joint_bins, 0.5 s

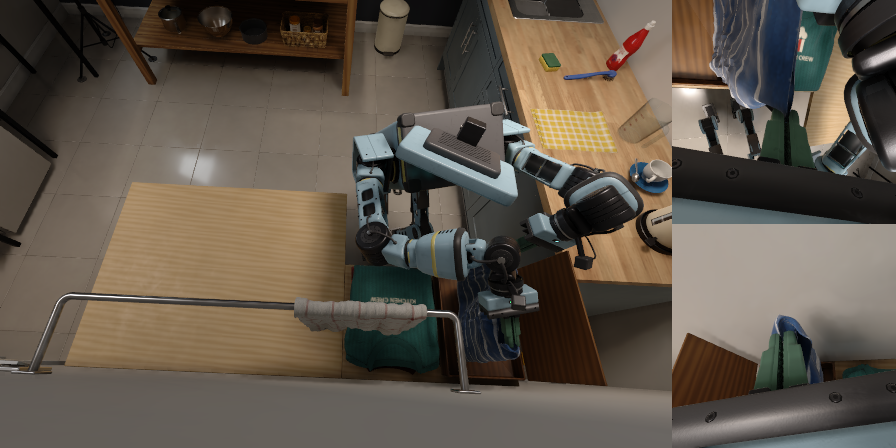R joints 138 17 -65 78 51 -88 60, 692 -86 386, 84 5 -53, -3 -99 -14, 2. L joints 154 7 -67 58 118 -103 52, 494 -25 424, 2 -45 -90, -28 -86 42, 3. Torso joints 321. Base. Camera 663 -520 1131, -40 11 -91, 19 98 4

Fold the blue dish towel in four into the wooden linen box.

123 132 126 132 124 129 129 0 125 126 123 130 127 134 127 0 128 128 128 128
